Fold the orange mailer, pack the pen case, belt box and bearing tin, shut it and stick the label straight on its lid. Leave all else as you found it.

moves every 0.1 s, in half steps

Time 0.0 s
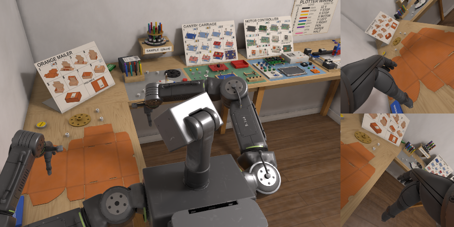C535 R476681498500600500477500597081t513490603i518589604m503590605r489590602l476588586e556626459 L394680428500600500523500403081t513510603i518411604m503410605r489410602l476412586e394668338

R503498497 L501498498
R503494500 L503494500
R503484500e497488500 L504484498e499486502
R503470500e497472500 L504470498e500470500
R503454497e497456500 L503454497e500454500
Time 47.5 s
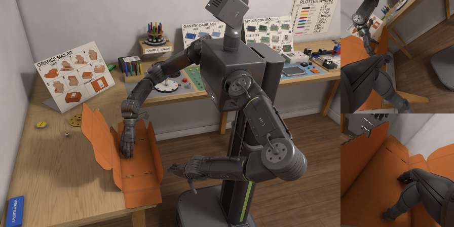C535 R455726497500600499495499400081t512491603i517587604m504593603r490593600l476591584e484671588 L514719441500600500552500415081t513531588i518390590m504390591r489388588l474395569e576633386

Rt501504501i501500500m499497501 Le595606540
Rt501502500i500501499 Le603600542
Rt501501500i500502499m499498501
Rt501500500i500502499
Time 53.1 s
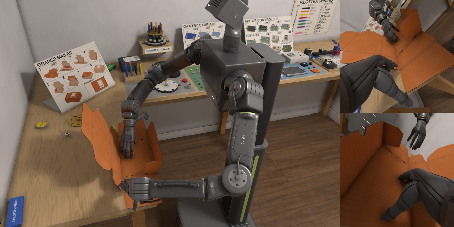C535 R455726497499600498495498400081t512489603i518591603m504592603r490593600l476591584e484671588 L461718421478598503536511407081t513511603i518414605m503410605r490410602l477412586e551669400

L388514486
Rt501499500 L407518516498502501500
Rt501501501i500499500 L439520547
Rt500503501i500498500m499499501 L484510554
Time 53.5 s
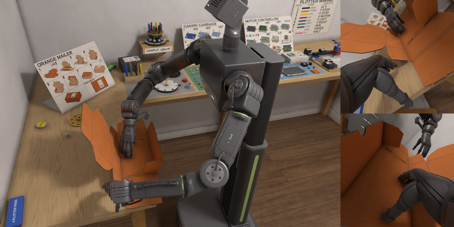C535 R455726497500600498495498400081t513489603i518590603m504592603r490593600l476591584e484671588 L446721423477597503534511407081t513511603i518414605m503410605r490410602l477412586e534671408

Ri500499500 L525494539499496498500
Rt500501500 L551478525499492496500
Rt500502500 L560472525499490489500i500496498
Rt501505501i500498500m499498501 L555472534499488487500i500495498
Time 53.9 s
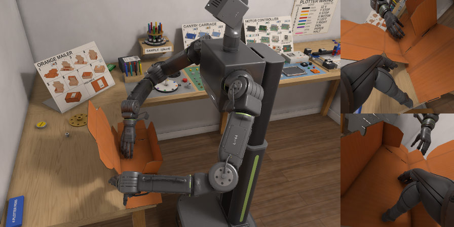C535 R455726497499600499495499400081t512489602i518590603m504593603r490593600l476591584e484671588 L454718428481598501539508408081t513511603i517414605m503410605r490410602l477412586e541672405

Rt501506502i500498501 L548474545500488485500i500494498e533484475
Rt501508502i500497501m500497502 L542476556500488484500i501494498
Rt501512503i500496502m500495502 L534478562502490484500i501494498
Ri500496501 L527484566502490484500
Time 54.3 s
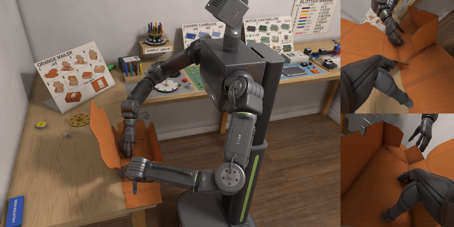C535 R455726497500600499495499400081t512490603i518588604m504593603r490593600l476591584e484671588 L461714437490599500546504411081t513511603i517410604m503410605r490410602l477412586e546670401

Rt501509502i500497500m500496501 L520490569501490486500
Rt501507502i500499500 L513496573501490486500
Rt501504501i500501500m499497502 L508500574501490488500
Rt501502501i500502500m499498502 L498506574500488490500i501500500
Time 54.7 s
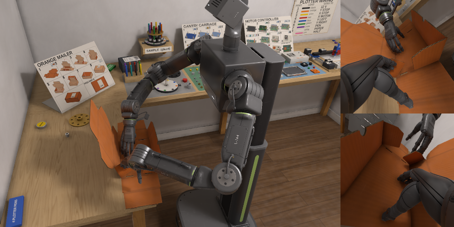C535 R455726497500600499495499400081t512490603i518588604m504593603r490593600l476591584e484671588 L464714450498600500552501415081t513511603i518408603m503411605r490410602l477412586e545671403

Rt500501500i500502499 L488512571501488494500i500502501
Rt501500500i500502499 L486512556501492496500i500503501m501499500
Rt501499500i500502499m500499501 L490508532
Rt501499500 Lr500498499
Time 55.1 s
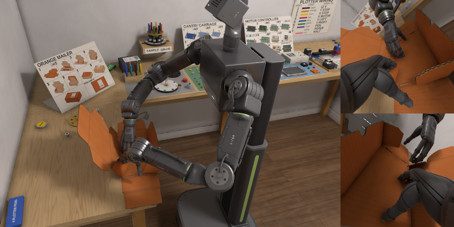C535 R455726497499600499495498400081t512489603i518590603m504593603r490593600l476591584e484671588 L462715458500600500556500417081t513511603i518411604m504410605r490411603l477412586e540674407

hold
Ri500501500
Lr500498499
Lt500501500i500499500m500499500r500497499l500498499
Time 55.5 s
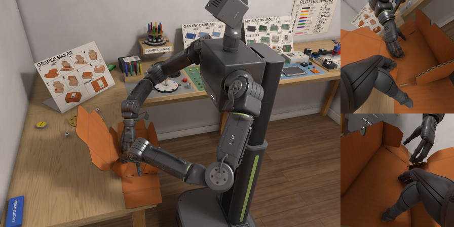C535 R455726497499600498495498400081t512489603i518591603m504593603r490593600l476591584e484671588 L462715458500600500556500417081t513511603i518411604m504410605r490410602l477412586e540675408

Rt500499500 L501494486t500508496i500493496m500494496r500492496l500495496
L501484463500504502500t500511494i500488493m500489493r500487492l500490493
L501480438499508504500t502515490i499486490m500487491r500480485l499488490
L500484426500512508500t498514489i500485489m500487491r499479482l498487488
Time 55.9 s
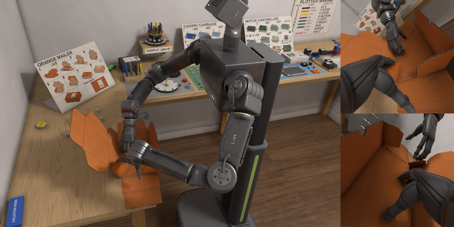C535 R455726497499600498495498400081t512489603i518591603m504593603r490593600l476591584e484671588 L462713451499600500553501415081t514524596i518399598m504398598r490395592l476403578e542673405

L497494423499512512500i500489490m500489491r499483485
L492502424499512514500t499505494m500493494r499489489
L516510428507504514500t501502498l499497496
L559518436521494514500r500502503
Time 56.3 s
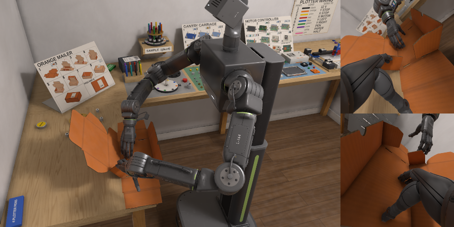C535 R455726497500600498495498400081t512489603i518591603m504593603r490593600l476591584e484671588 L463713438490600502549507413081t512531589i518390590m504389591r489381578l475396571e546670402

L600524445532484512500r500505506
Rt500499499 L624526449534478513500r500506507
L630526452532474512500r500506506
L631528456528472511500
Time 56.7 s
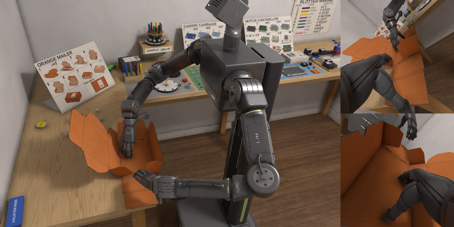C535 R455726497499600498495498400081t512488602i518591603m504593603r490593600l476591584e484671588 L483718430481596520558527423081t513531589i518390590m504389591r489388587l474396571e570664395

L630530465524470510500
Rt501502501i500499500 L632532475518466509500
Rt501504501i500498500m499498501 L632538484513462507500
L629544487505460503500
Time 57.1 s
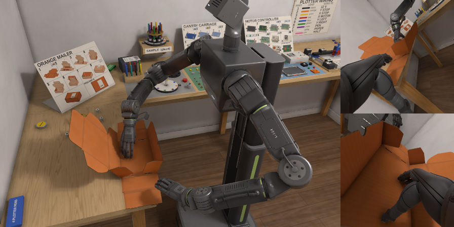C535 R455726497500600498495498400081t512488602i518589603m504593603r490593600l476591584e484671588 L505723425470592525570539440081t513531589i518390590m504389591r489389588l474396571e593657397

Rt501505501 L604556489499464498500
Rt501509502i500497501m500497501 L565568496494470490500
Rt501514503i500495502m500495502 L526578502490478483500e496504499
Rt501516503i500494502m500493502 L502582507487484478500
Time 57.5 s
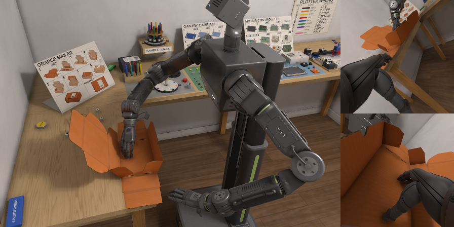C535 R455726497499600499495499400081t511490603i518587604m503594603r490593600l476591584e484671588 L516735424472595517581533452081t513531589i518390590m504389591r489389588l474396571e606659405

L497564505488490481500
Rt501510503i500498501m500495502 L497538503493494488500
Rt501506501i499500500m500497501
Rt501503501i500502500 L500502502
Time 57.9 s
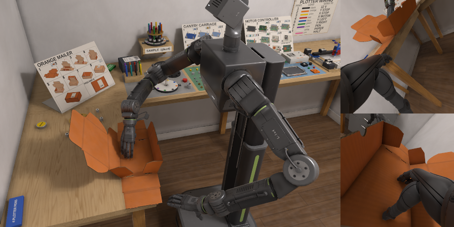C535 R455726497500600499495499400081t512491603i517587605m504593603r490593600l476591584e484671588 L515742425478597512585525453081t513531589i518390590m504389591r489389588l474396571e600658401

Rt501501500i500502499m500498501
Rt501500500i500503499
Rt501499500m500499501
Rt501498500i500503499 L490500500t500497503i500503503m500503503r500504503l501504504
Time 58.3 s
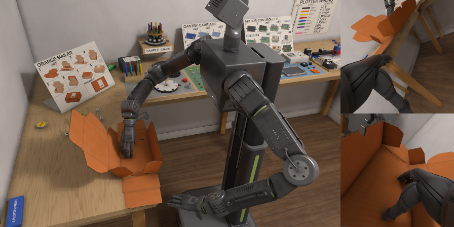C535 R455726497499600499495499400081t512490603i518589604m504592603r490593600l476591584e484671588 L515742424478597512585525453081t513531589i518390590m504389591r489389588l474396571e600658400

L451504496506502510500t500496504i500505504m500505504r500505504l502505505
Rt501498499 L419500492510504519500t500496504i500505504m500505504r500505504l501505505
L426472490t500497502i500506504m500505504r500505504l500502502e478542515
L456438487506502510500t500498502i500505504m500505504r500505504e485482484
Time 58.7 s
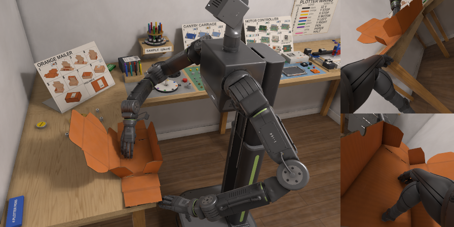C535 R455726497499600499495499400081t512489603i518591603m504592603r490593600l476591584e484671588 L504740423471594517582533453081t513527593i518396595m504396596r489396593l476403579e597666404

L480420491501502502500t500498501i500504503l500499499e491440461
Rt500504501i500498500m500498501 L484418496502504500500t500497502m499502502e490434458
Rt500507502i500496501 L481420503500506500500t500496503e483434461
Rt501508502m500497501 L479420511500510500500t500497501i500503501m499501500e478434464
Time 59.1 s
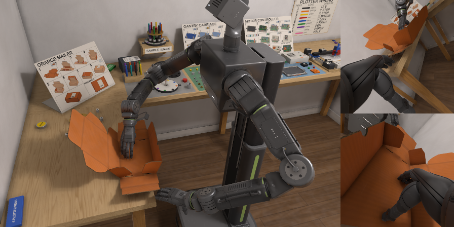C535 R455726497499600499494499400081t512490603i518588604m502593603r490593600l476591584e484671588 L501726422471594518580534451081t513523596i518399597m504400599r489399595l477403579e595656397

Rt501510503i500496502m501496502 L476422521500514500500t500488506i500508504m499504501e473438467
Rt501512502i500496501m501495502 L476426531500516500500t500499500i500499500m499499499e467442469
L475432541500520500500t500501500i500497499e460448471
Rt500508502i500498501m501496502 L474438547500522500500i500496498m500495499e451452473
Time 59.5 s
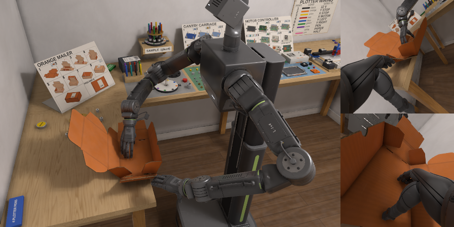C535 R455726497500600499494499400081t512492603i518587604m503593603r490593600l476591584e484671588 L497713427473594520575534443081t513520598i518400598m503400599r489399595l477403579e589645391

Rt500504501i500501500m501497501 L470446554502526500500m500496499
Rt500502500i500502499 L469452558502526500500m500499499
Rt501500500m501498501 L468460560500528500500i500498499m500501500
Rt500499500i500503499 L470470563500528500500
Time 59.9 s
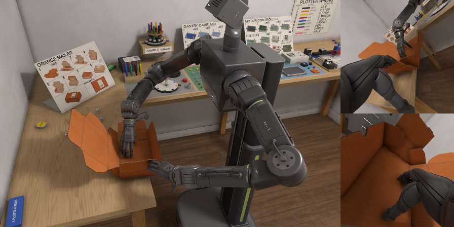C535 R455726497500600499495499400081t513491603i518588604m503593603r490593600l476591584e484671588 L492706437476594525565534432081t513521597i517401598m503399598r489399595l477403579e581641388

Rt500499500 L467482566502530500500
Rt500501500i500501500 L466490568503530503500i500497498
Rt500506502i500497501m501497502 L466502568503530503500
Rt500505501i500498500 L469510564505528503500
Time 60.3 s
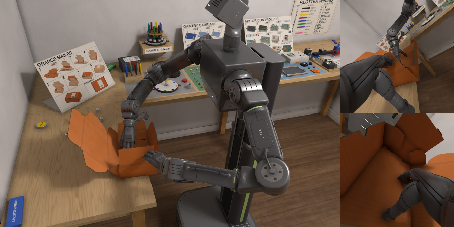C535 R455726497499600499494499400081t512491603i518589604m503593603r490593600l476591584e484671588 L487704448480593530551536422081t513521597i517399597m503399598r489399595l477403579e575656392

Rt500504501m501498501 L473520559505526503500i501498499
Rt500502500 L477524550505522503500
Rt500501500i500501500 L485520533503514503500i501499500
Rt500506502i500499501m501497502 L493510519
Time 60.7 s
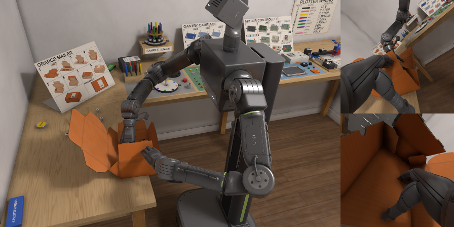C535 R455726497499600499494499400081t513490603i518589604m503593603r490593600l476591584e484671588 L483708456482592536541540418081t513521597i518398596m503399598r489399595l477403579e568667397

Rt500507502i500498501
Rt500504501i500499500 L501500504498500500500i501501501
Rt500502500i500501500m501498501
Rt500501500
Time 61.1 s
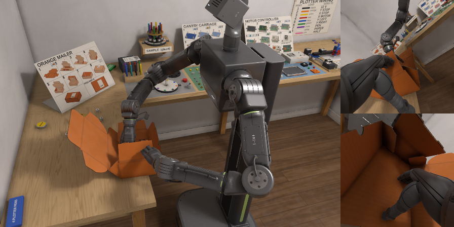C535 R455726497499600499494499400081t513491603i518589604m503593603r490593600l476591584e484671588 L483708456482592535541540418081t513522597i517398597m503399598r489399595l477403579e567668397

Rt500499500i500502500m501499501 Li501501501
Ri500502499 L503498497498498500500i501502501
Rt500498500 L513490472496490499500
Rt500498499 L526480447495482497500
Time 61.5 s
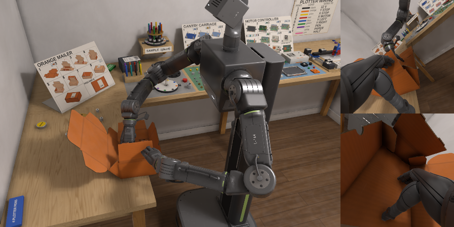C535 R455726497499600499494499400081t513490603i517589604m503593603r490593600l476591584e484671588 L485707454482592534544539419081t513522597i518399597m503399598r489399595l477403579e569666396

L531478425493478496500i501502501
R503514505502500499500t500498499 L531486417493480496500
L526500414495488497500i501501500
L524512413495494497500i500500499
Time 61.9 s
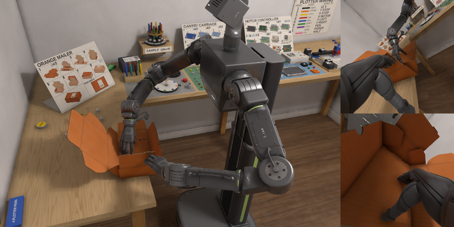C535 R455726497499600499494499400081t512489603i517589604m503593603r490593600l476591584e484671588 L490705439480594529553535423081t513522597i518401598m503399598r489399595l477403579e577654391

L521524415493498496500e516468492
L518520420491500496500i499498499e510470492
L503480439491502494500e497458487
L484434465488506491500
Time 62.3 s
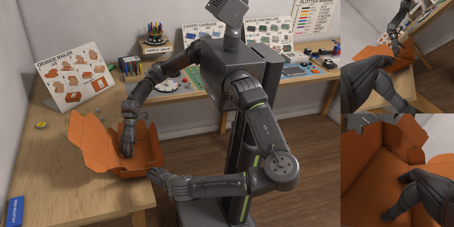C535 R455726497499600499494499400081t512489603i517589604m503592603r490593600l476591584e484671588 L492706426483595525554530421081t513521597i518400597m503399599r489399595l477403579e579648390

L460410511483508487500
L447414555475506484500
L453440597472498481500
L465464625472492481500
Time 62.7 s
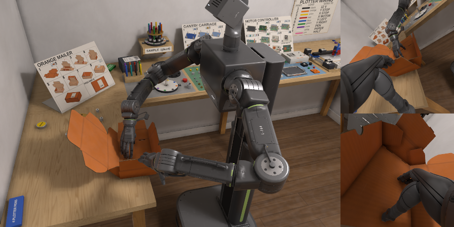C535 R455726497499600499494499400081t512489603i517589604m503592603r490593600l476591584e484671588 L485693435494599512554513417081t513521597i517400597m503399599r489399595l477403579e570649389

L475482640473486483500
L481492644475482483500
L484504636479472486500e390558543
L489518625483462487500i501499500e397536540
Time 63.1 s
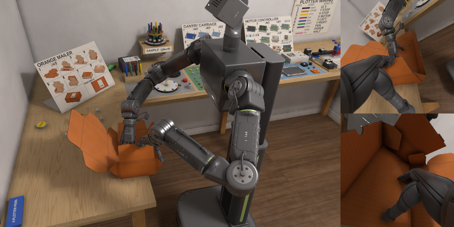C535 R455726497499600499494499400081t512489603i517589604m503592603r490593600l476591584e484671588 L482693458503600497564495423081t513521597i517401598m503399599r489399595l477403579e553661395

L496532608488456491500e415520534
L499540593494452492500i501497499e430518534
L502546581497452495500e439520536
L502552573497452495500i502496498e443520539
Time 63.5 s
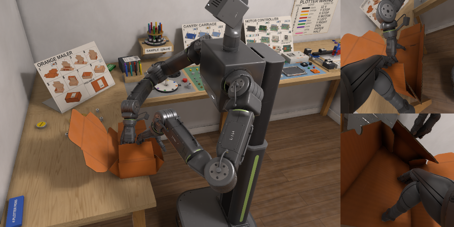C535 R455726497499600499494499400081t512489603i517589604m503593603r490593600l476591584e484671588 L482700474510599494582489444081t513521597i518399598m503400599r489399595l477403579e539665401

L503564563497458495500e449520539
L501576552497464497500i500500499m501499500e458518535
L500588533499474498500i499501501e477518525
L498588516m502499500e494518517
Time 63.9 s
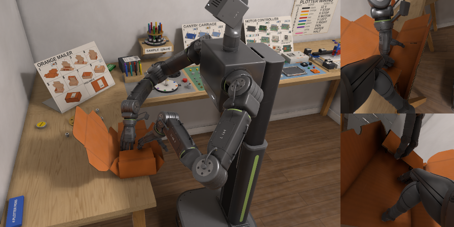C535 R455726497500600499494499400081t512490603i517589604m503593603r490593600l476591584e484671588 L482713482513599495592486462081t513521597i518399597m503399598r489399595l477403579e532668407

L488564497500508498500m502499500
L481536485500526500500i500501500m501500500
L480518481500532500500m499500500
L484518480500528500500m499500500e507490489
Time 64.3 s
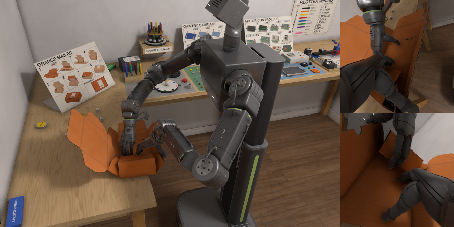C535 R455726497499600499494499400081t512490603i517589604m502594603r490593600l476591584e484671588 L480719480512599493586486451081t521523596i518400597m504399598r490398595l477403579e532667407

L491528485500518500500t492499501e512504495
L500536492t488498501r500501501
L505538495502502500500t484498501r500502501
R500504500 L506540500502498500500t481497502
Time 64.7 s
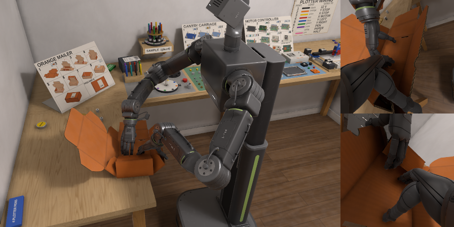C535 R455726498499600499494499400081t510489602i517589604m501594603r490593600l476591584e484671588 L481722480512599492584485448081t525524595i518400597m503399598r490398595l476402577e533668406

R502466500502502499500 L502538499502496500500t481496502r500503501
R501426502502506499500i501502499 L498536500t480495502r500503501
R503394511502510499500t501499500 Lt482495501l500501501
R512388526500510498500t500498500 L499518496502500500500t483495501m501500501
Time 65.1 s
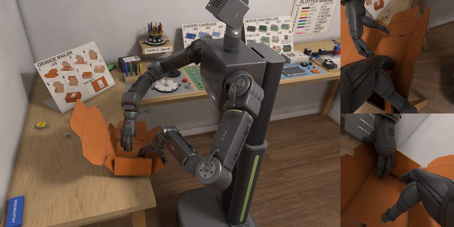C535 R456714498499600500490500400081t512488602i518588605m504592604r490593600l476591584e482668590 L482725480511599492585487450081t516524596i518400597m502398597r490400595l476401576e535670407

R524416560i500504498 Lt489495502i500501500m501499500r499500500l500503503
R537450592i500504498 Lt496492504i500503502m501501501l500506505
R547476617e551458616 L493516496t497493504
R553488625e563450619 Lt497493503
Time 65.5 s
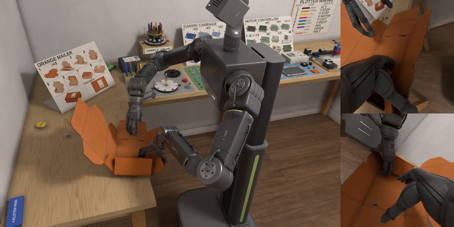C535 R463705514499600499488499401081t512486602i518588604m504592604r490593600l476591584e486662605 L482725480510599493586488450081t518524596i518402599m502399597r489399595l477402578e535671407

R543494599 Lm501501501
R525500558 Li500501500
hold
R497502503
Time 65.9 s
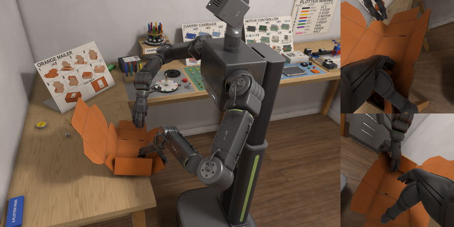C535 R467704524500600499488499401081t512486602i518588604m504592604r490593600l476591584e494656617 L482725480509599493585488449081t519522596i518403599m502398596r489399595l477402578e536670407

hold
Lt494494503
L498502500500500500500
hold
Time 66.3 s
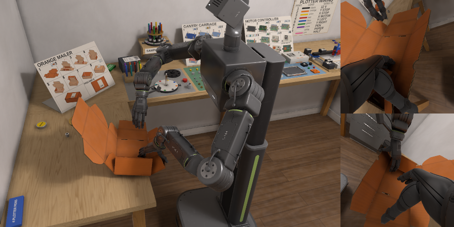C535 R467704524500600499488499401081t512486602i518588604m504592604r490593600l476591584e493656617 L482725480509599493586489449081t518522597i518403599m503399597r489399595l477403578e536670407

hold
Lr501500500
hold
R509500513 L497506495501502496500
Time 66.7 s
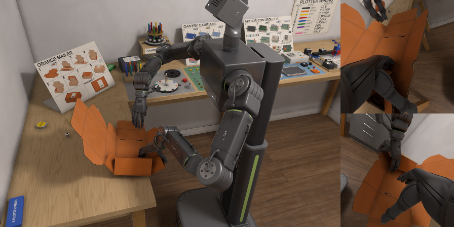C535 R467704524500600499488499401081t512486602i518588604m504592604r490593600l476591584e493656617 L482725480509599493586489450081t518521597i518403599m503399597r490399595l477403579e536671407

R522500543 L496514491502502492500
R536502577502502500500 L495518488500502492500t495496502i500499500r500499500
R550504603 Lt494497502m500500501
R559514612
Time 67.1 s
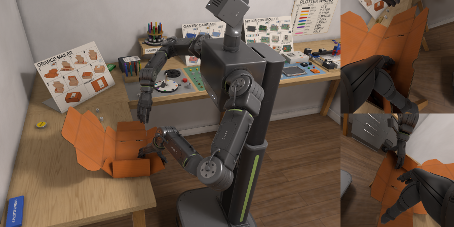C535 R474704537499600500487500401081t512486602i518588604m504592604r490593600l476591584e501650625 L482726480511599493585488449081t519521597i518402599m504397596r490398595l477403579e536670407

R566530607500500500500 Lr500501500
R570552592 Lt494498501
R572578566 L497514495500500494500i500499499m500502501
R561580538 Lt495499500r500499500
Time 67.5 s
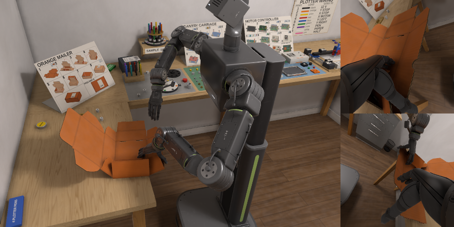C535 R486714552499600499487499401081t512486602i518588604m504592604r490593600l476591584e515639636 L482726480510599494585488449081t518522597i517401598m503396596r490399595l477403579e536670406

R537556516
R516526504 Lt495495502i500501501
Lt495494503i500502501m500503502r500501500
hold
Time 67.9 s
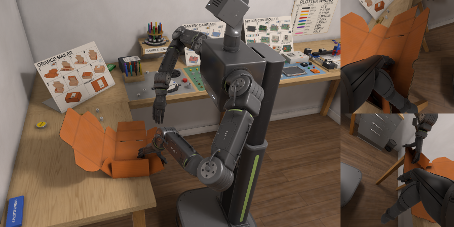C535 R489719554499600500487500401081t512486602i518588604m504592604r490593600l476591584e516640636 L481726480510599494585488449081t518522596i517401598m503396596r490399595l477403579e536670406

hold
Lt495494503
R497500497 Lr500499500
R495500497
R493502496
hold
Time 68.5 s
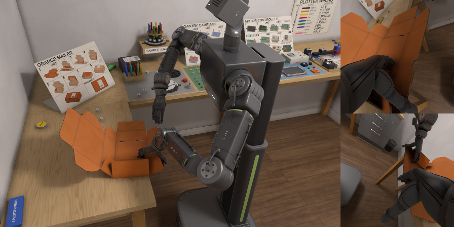C535 R489719553499600500488500401081t512486602i518588604m504592604r490593600l476591584e516640636 L481726480510599494585488449081t518522596i517401598m503396596r490398595l477403579e536670406

hold
hold
hold
R497460497
R494424492
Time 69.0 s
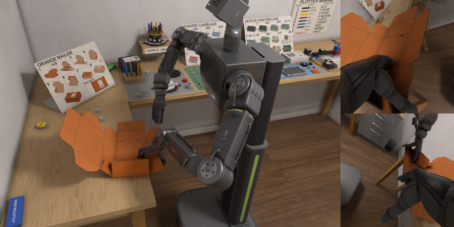C535 R488718553500600500487500401081t512486602i518588604m504592604r490593600l476591584e516640636 L481726480510599494585488449081t518522596i517401598m503397596r490398595l477403579e536670406

R476414471
R460434445500502498500
R440468419500504498500
R429494406
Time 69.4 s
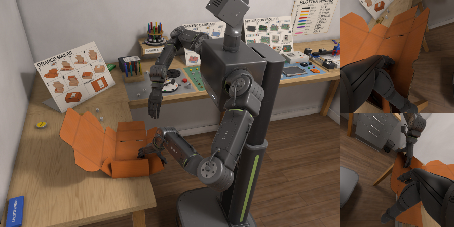C535 R483706546500600500487500401081t512486602i518588604m504592604r490593600l476591584e512641634 L481726480510599494585488449081t518522596i517401598m503396596r490398595l477403579e536670406

R422510400500504500500e416586425
R421514396500504502500e416578415
R421516396500504502500
R423518396500504502500
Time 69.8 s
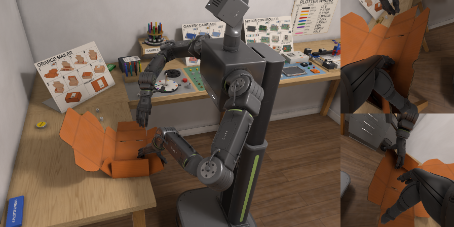C535 R470707529500600500484500401081t512486602i518588604m504592604r490593600l476591584e497656620 L481726480510599494585488449081t518522596i517401598m503396596r490398595l477403579e536670406

R423518396500506500500 Lr500501501
R421518396
R421520396500506502500
R424524401 Lr500502501
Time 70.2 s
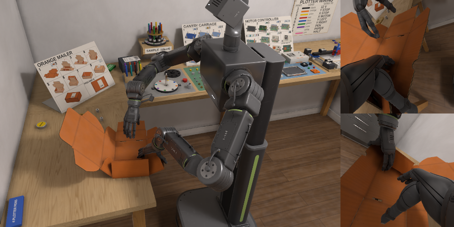C535 R457710511501600500482501402081t512486602i518588604m504592604r490593600l476591584e486664602 L481726480510599494585488449081t518522596i517401598m503396596r490399596l477403579e536670406

R440540419
R456560444500502502500
R477574469
R489576487
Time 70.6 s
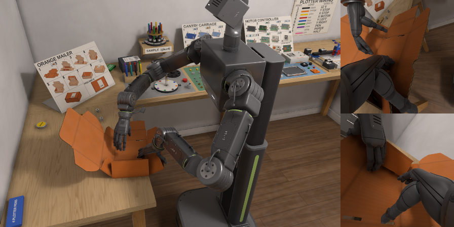C535 R448719500501600500480501402081t512486602i518588604m504592604r490593600l476591584e482669589 L481726480510599494585488448081t518522596i517401598m503396596r490400597l477403579e536670406

R497564497
R500546502
R500526502 L501502496
Rm499501500 L502488499
